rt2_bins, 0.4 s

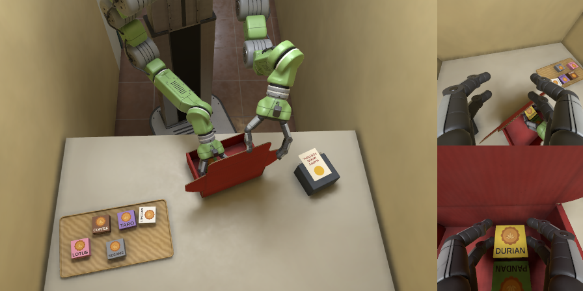R 529 -99 49, 75 0 -66, 0 -100 0, 58, tips 18 -37 147, 18 37 147, -18 35 147, -18 -35 147. L 612 -12 389, 63 -44 -64, -57 -82 0, 68, tips 18 42 147, 18 -42 147, -18 -42 147, -18 42 147. Base. Camera 934 -337 1288, -38 21 -90, 39 92 5

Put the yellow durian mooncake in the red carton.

0 128 128 124 128 128 128 128 128 128 128 128 128 128 128 130 128 128 126 128 128 128 128 128 128 128 117 128 128 128 128 128 128 128 128 128 128 128 128 128 128 128
